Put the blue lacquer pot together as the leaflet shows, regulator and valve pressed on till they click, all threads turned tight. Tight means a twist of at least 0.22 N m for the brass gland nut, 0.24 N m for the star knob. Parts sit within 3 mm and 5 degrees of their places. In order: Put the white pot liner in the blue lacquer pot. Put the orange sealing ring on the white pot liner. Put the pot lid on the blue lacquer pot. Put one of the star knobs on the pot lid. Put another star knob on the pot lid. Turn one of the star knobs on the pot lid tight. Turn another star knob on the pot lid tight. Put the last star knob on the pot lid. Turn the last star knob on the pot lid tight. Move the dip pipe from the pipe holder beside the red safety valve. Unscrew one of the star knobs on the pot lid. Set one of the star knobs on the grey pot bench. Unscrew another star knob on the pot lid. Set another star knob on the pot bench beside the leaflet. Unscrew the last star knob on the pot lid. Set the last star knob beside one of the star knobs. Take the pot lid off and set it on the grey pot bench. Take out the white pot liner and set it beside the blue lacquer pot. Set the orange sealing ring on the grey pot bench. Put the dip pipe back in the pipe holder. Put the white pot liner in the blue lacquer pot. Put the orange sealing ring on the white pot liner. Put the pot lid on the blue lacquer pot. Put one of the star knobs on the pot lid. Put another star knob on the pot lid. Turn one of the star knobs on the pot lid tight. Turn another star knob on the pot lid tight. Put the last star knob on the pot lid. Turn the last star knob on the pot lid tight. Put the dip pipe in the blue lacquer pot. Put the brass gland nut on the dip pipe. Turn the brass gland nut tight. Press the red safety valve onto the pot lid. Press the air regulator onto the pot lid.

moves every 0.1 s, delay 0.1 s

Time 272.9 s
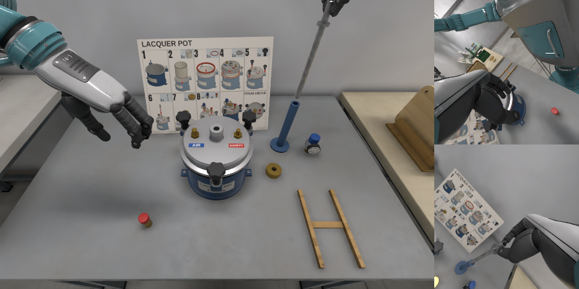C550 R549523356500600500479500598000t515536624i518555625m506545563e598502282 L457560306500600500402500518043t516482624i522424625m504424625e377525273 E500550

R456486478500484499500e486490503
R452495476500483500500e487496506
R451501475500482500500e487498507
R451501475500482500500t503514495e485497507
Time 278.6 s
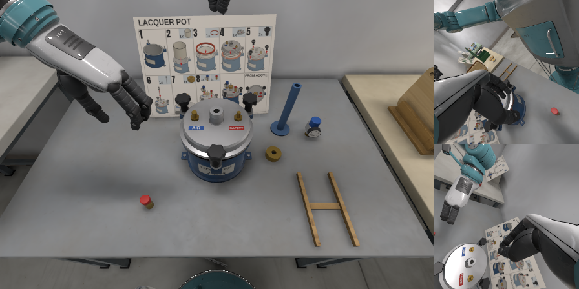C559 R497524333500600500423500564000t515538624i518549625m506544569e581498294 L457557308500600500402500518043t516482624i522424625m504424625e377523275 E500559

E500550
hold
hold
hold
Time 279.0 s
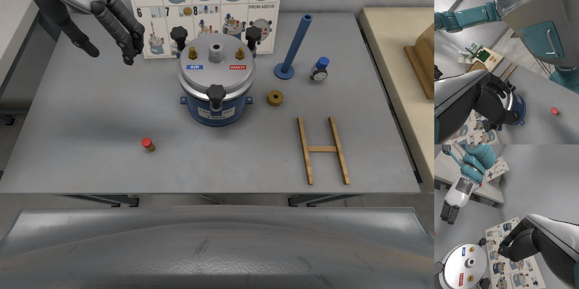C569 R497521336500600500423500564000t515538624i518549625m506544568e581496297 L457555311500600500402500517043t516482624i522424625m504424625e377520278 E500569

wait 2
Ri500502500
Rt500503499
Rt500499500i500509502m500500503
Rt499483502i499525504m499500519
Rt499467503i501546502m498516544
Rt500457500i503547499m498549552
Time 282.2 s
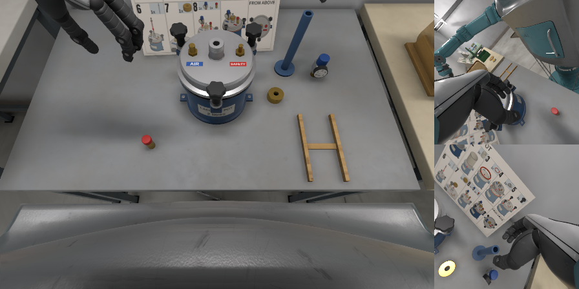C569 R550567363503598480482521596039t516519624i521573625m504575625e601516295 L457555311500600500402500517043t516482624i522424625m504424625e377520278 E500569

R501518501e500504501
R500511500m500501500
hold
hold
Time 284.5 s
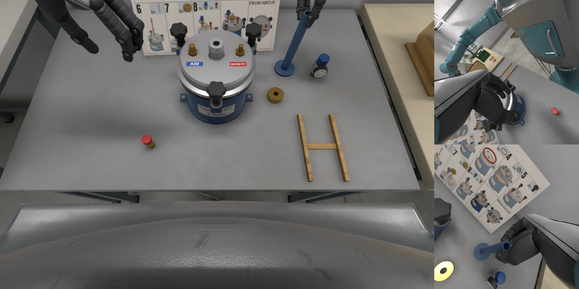C569 R550581364504598480483521596019t515529625i521564626m504562626e601522295 L457555311500600500402500517043t516482624i522424625m504424625e377520278 E500569

Rt500508498i500493498m500497499
Rt502522493i499486495m500494497
Rt504533487i499478491m501491495
Rt503527490i499482493m501492496
hold
Rm500492496
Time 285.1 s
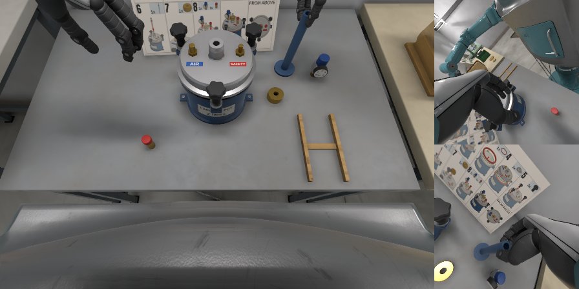C569 R550581364504598480483520596015t515530624i521562626m504560625e601522295 L457555311500600500402500517043t516482624i522424625m504424625e377520278 E500569

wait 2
R500498500
R500496500
R500494500
R500492500t505529489i499480492m501491496
R500500500t504527490
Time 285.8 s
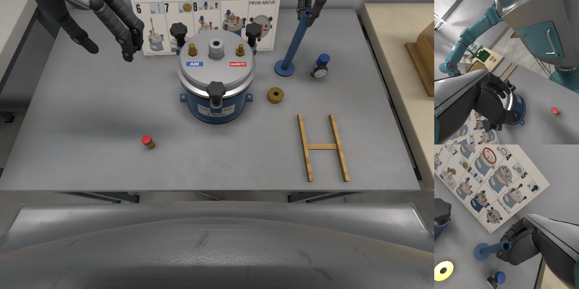C569 R550580363504598479483521596015t515531624i522562626m504560625e601521295 L457555311500600500402500517043t516482624i522424625m504424625e377520277 E500569

hold
Ri498481492m500492496
hold
hold
hold
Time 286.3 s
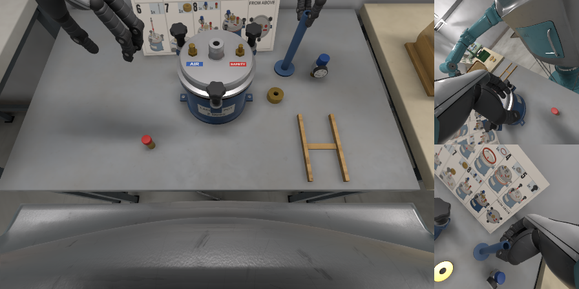C569 R550581364504598480483520596015t515530624i522561626m504559625e601522295 L457555311500600500402500517043t516482624i522424625m504424625e377520278 E500569

R499499500
R499496500
R499494500t504528489
R499492500t505531487i498478491m501491496
R499490500t505534485i498476490m501490496
R499488500t505535484i497475489m501489495
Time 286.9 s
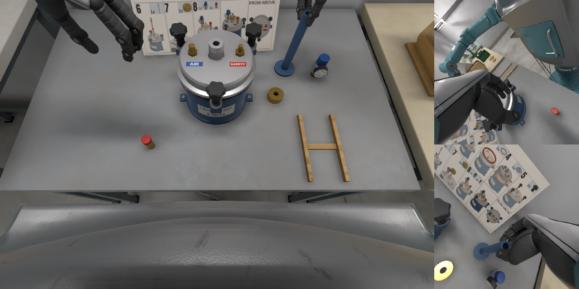C569 R550580363504598479483521596014t516531624i527560625m504559625e601521295 L457555311500600500402500517043t516482624i522424625m504424625e377520277 E500569

R499501500
Rt507533484m501485492
Rt511534484i497480491
hold
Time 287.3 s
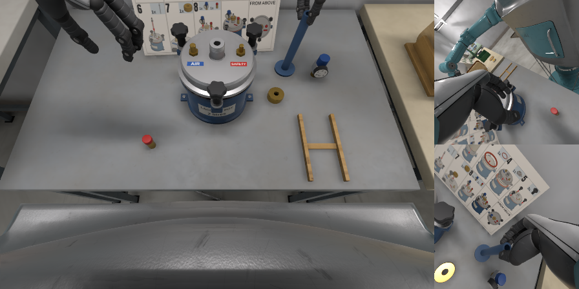C569 R549580364503598481482520596014t509530624i520557625m504563626e602522295 L457555311500600500402500517043t516482624i522424625m504424625e377520278 E500569

Rt515536483i500482491
hold
E500493
E500472
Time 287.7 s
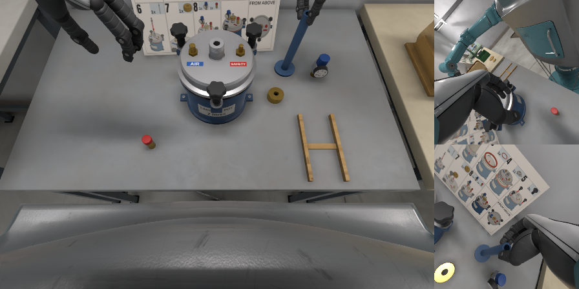C568 R549580363503598480481520596014t510530624i522557624m505563626e602522295 L457555311500600500402500517043t516482624i522424625m504424625e377520278 E500568

Rt515536483i498482492 E500446
E500430
E500435
E500457
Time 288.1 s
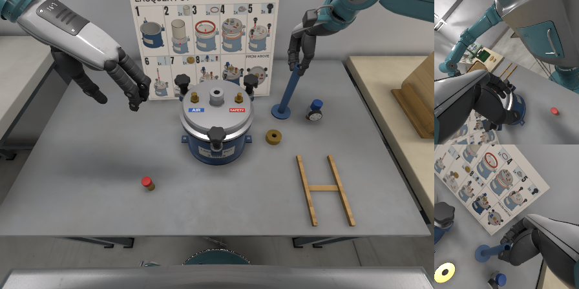C553 R549584358502598481481520596010t520535623i519556624m504562626e602527290 L457559306500600500402500518043t516482624i522424625m504424625e378525273 E500553

Rt516537482i500483492
Rt496516492i502483492m500488495
Rt495513493i502483492m500488495
hold
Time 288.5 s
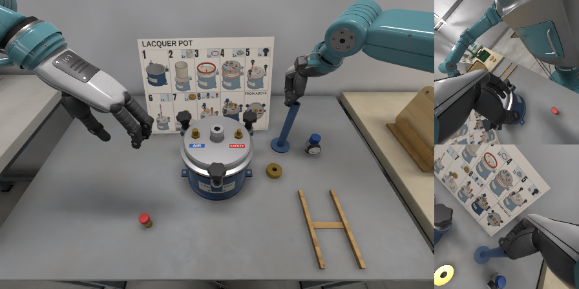C550 R549585358503598480482520596000t526552617i519554623m505559625e601527289 L457560306500600500402500518043t516482624i522424625m504424625e378525272 E500550

Rt494512493i500482492m500487494
Rt491513492
Rt493511493i492485493m500489495
R502504495t488500498i491495497m499499498
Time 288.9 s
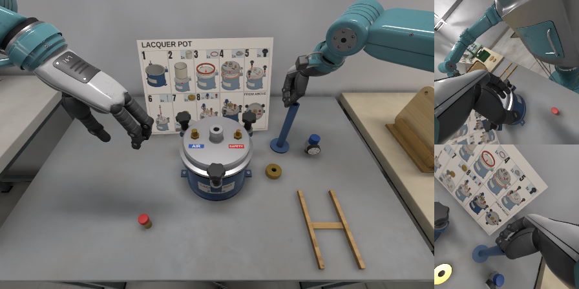C550 R550585359503598481483520597000t532549617i526553624m505556624e601527289 L457560306500600500402500518043t516482624i522424625m504424625e377525272 E500550

Rt486477505i495514503m499511501
Rt490463507i501523503m499520501
R505503496t489460508i501524503m500520502
R510503496498502498500t487460506i501514500m500511500
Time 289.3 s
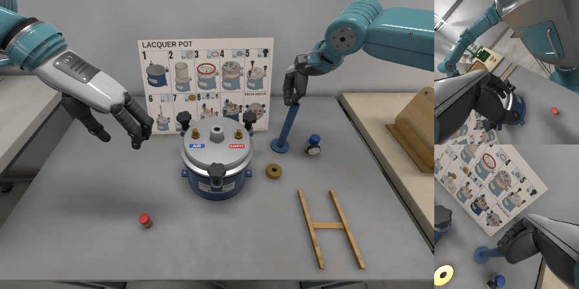C550 R550585358504598480483520596034t521525622i520575627m504573626e601527289 L457560306500600500402500518043t516482624i522424625m504424625e378525273 E500550

R507496499t491483501i501504499
R502487500499501499500t498499501
R500480500t501507501i500499499
R500479500
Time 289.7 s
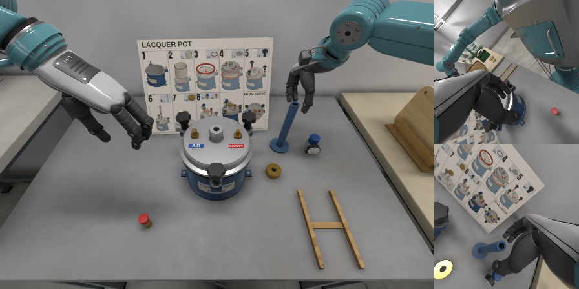C550 R552580358504598479485522596051t514512624i521578626m504577625e601525289 L457560306500600500402500518043t516482624i522424625m504424625e377525273 E500550

R501484500
R500492500t500502500i500499500
hold
Rt500502501
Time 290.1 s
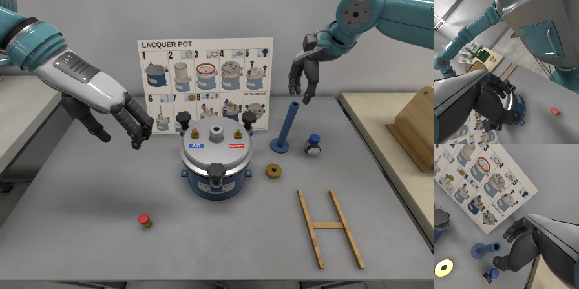C550 R552576358504598479485522596045t515517624i521577626m504577625e601523289 L457560306500600500402500518043t516482624i522424625m504424625e377525272 E500550

R500500500
R499499499500501500500t500500501m500501500
R495499498501503500500
R490498497502507499500
R485497494503512499500
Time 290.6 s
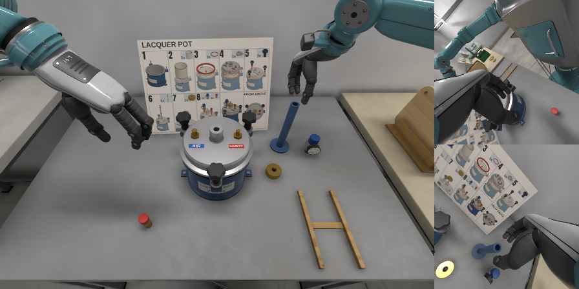C550 R549575357504598480492520598046t515516625i521577626m504577625e600523289 L457560306500600500402500518043t516482624i522424625m504424625e377525272 E500550

R480496492504515499500e490489504
R477496491505517499500
R476496491505517499500
R476496491504518499500
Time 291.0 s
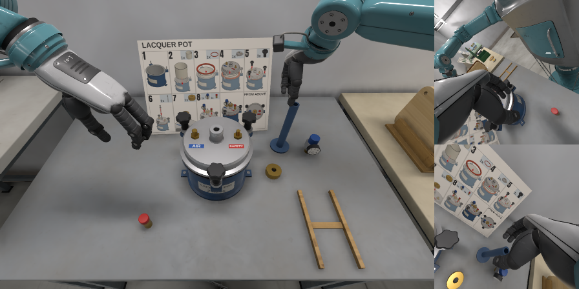C550 R541574354501599486514514598046t515516625i521577626m504577625e595519291 L457560306500600500402500518043t516482624i522424625m504424625e377525273 E500550

R476496491504518499500
R476496490504518498500
R476496490504518498500
R476495491504518499500e471489508
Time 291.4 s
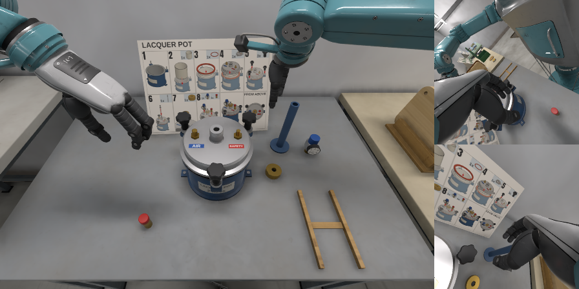C550 R529572350500600493542507590046t515516625i521577626m504577625e585516296 L457560306500600500402500518043t516482624i522424625m504424625e377525273 E500550

R476496491505517499500
R477497491504516499500
R479500492503515499500
R484508494503511499500
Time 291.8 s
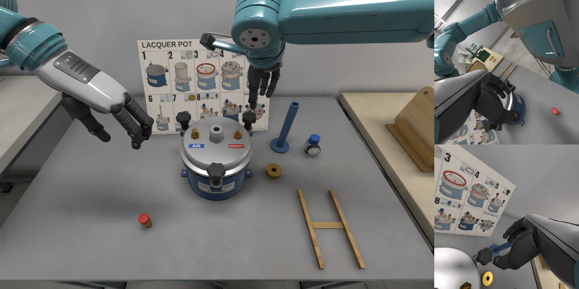C550 R520571346501600498562501579046t515516625i521577626m504577625e573513298 L457560306500600500402500518043t516482624i522424625m504424625e377525273 E500550

R490516496502507499500
R496521498
R499521500500501500500
R500521500
